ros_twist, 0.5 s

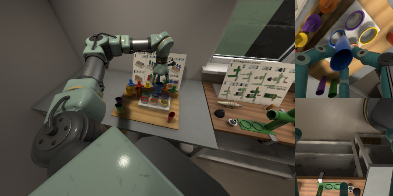R 318 -411 257, 0 0 -100, 0 100 0, 142, tips 0 -82 147, 71 41 147, -71 41 147. L 503 320 191, 0 0 -100, 20 -98 0, 33, tips 0 23 146, 22 -13 146, -21 -12 146. Base. Head 41 47. Camera 84 52 591, 51 45 -74, 66 -75 0

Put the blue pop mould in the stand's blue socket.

right_twist: {linear: {x: 0.000, y: 0.001, z: 0.000}, angular: {x: 0.00, y: 0.00, z: 0.00}}
right_gripper: {position: 0.142}
right_thumb: {thumb_x: 0.000, thumb_y: 0.000, thumb_z: 0.000}
right_index: {index_x: 0.000, index_y: 0.000, index_z: 0.000}
right_middle: {middle_x: 0.000, middle_y: 0.000, middle_z: 0.000}
left_twist: {linear: {x: -0.001, y: 0.017, z: -0.027}, angular: {x: 0.01, y: 0.02, z: -0.18}}
left_gripper: {position: 0.018}
left_thumb: {thumb_x: 0.000, thumb_y: 0.000, thumb_z: 0.000}
left_index: {index_x: 0.000, index_y: 0.000, index_z: 0.000}
left_middle: {middle_x: 0.000, middle_y: -0.002, middle_z: 0.000}
cmd_vel: {linear: {x: 0.000, y: 0.000}, angular: {z: 0.000}}
head: {pan: 0.00, tilt: 0.00}
